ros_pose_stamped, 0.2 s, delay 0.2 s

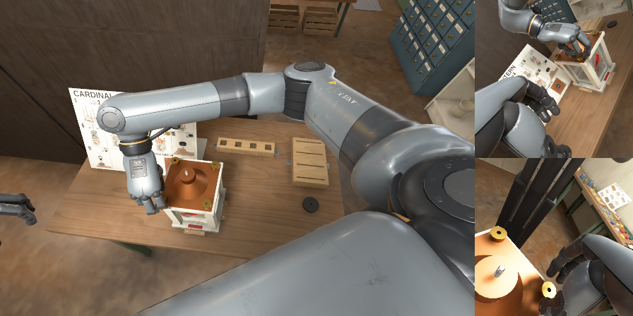R 391 65 1076, 1 1 -100, -97 26 0, 30, tips 17 23 124, 26 70 125, 6 70 125, -13 40 66. L 386 329 1168, -1 1 -100, -50 87 1, 45, tips 17 -16 123, 26 -77 125, 6 -77 125, -13 -40 66. Base. Head -23 57. Camera 115 -27 1594, 50 -21 -84, -39 -92 0
right_pose: {position: {x: 0.3914, y: 0.0646, z: 1.0760}, orientation: {x: -0.609, y: 0.793, z: 0.001, w: 0.004}}
right_gripper: {position: 0.0300}
right_thumb: {thumb_x: 0.0166, thumb_y: 0.0235, thumb_z: 0.1236}
right_index: {index_x: 0.0256, index_y: 0.0698, index_z: 0.1250}
right_middle: {middle_x: 0.0056, middle_y: 0.0701, middle_z: 0.1248}
right_ring: {ring_x: -0.0131, ring_y: 0.0400, ring_z: 0.0665}
left_pose: {position: {x: 0.3856, y: 0.3291, z: 1.1677}, orientation: {x: 0.258, y: -0.966, z: -0.004, w: 0.002}}
left_gripper: {position: 0.0445}
left_thumb: {thumb_x: 0.0169, thumb_y: -0.0162, thumb_z: 0.1234}
left_index: {index_x: 0.0263, index_y: -0.0772, index_z: 0.1248}
left_middle: {middle_x: 0.0056, middle_y: -0.0772, middle_z: 0.1248}
left_ring: {ring_x: -0.0131, ring_y: -0.0403, ring_z: 0.0664}
base: {forward: 0.0000, left: 0.0000, turn_left: 0.000}
head: {pan: -0.401, tilt: 1.001}

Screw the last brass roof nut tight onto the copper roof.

right_pose: {position: {x: 0.3914, y: 0.0647, z: 1.0764}, orientation: {x: -0.790, y: 0.614, z: -0.001, w: 0.001}}
right_gripper: {position: 0.0302}
right_thumb: {thumb_x: 0.0166, thumb_y: 0.0238, thumb_z: 0.1236}
right_index: {index_x: 0.0254, index_y: 0.0697, index_z: 0.1250}
right_middle: {middle_x: 0.0056, middle_y: 0.0711, middle_z: 0.1241}
right_ring: {ring_x: -0.0132, ring_y: 0.0400, ring_z: 0.0666}
left_pose: {position: {x: 0.3852, y: 0.3290, z: 1.1677}, orientation: {x: 0.258, y: -0.966, z: -0.003, w: 0.002}}
left_thumb: {thumb_x: 0.0168, thumb_y: -0.0163, thumb_z: 0.1234}
left_index: {index_x: 0.0268, index_y: -0.0770, index_z: 0.1248}
left_middle: {middle_x: 0.0056, middle_y: -0.0771, middle_z: 0.1248}
left_ring: {ring_x: -0.0133, ring_y: -0.0402, ring_z: 0.0662}
